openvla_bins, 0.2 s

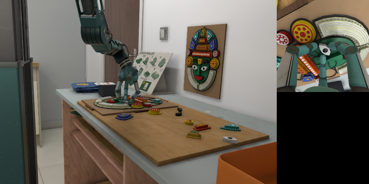R -57 36 1175, -8 98 18, -92 -15 37, 34, tips 0 -25 152, 22 13 153, -22 13 152. Base. Camera 302, 3 -98 -18

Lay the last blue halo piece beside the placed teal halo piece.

128 119 126 128 128 128 62 128 128 128 128 128 128 128 128 128 128 128 128
